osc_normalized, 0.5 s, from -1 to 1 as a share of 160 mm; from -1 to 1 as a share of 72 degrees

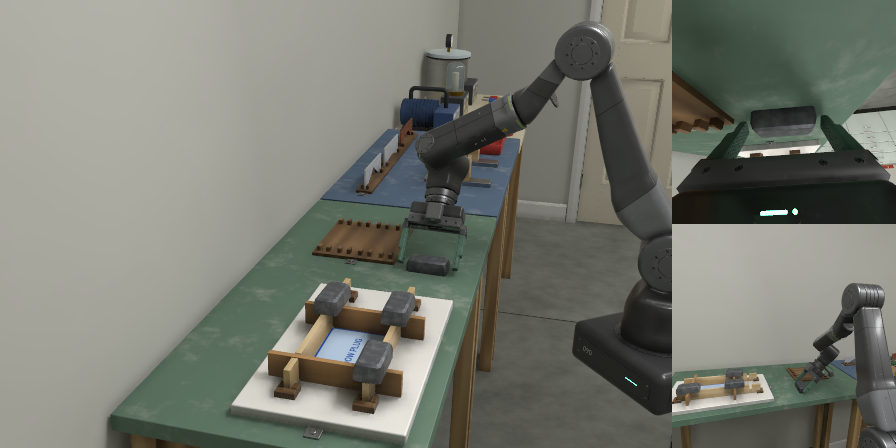R 452 -262 21, 44 48 -76, -74 67 0, 104. Base. Camera 1218 1062 673, -36 -86 -35, -92 39 1

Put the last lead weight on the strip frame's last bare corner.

[0.003, 0.008, -0.012, 0.002, 0.001, 0.000, -0.34, 0.000, 0.000, 0.000]
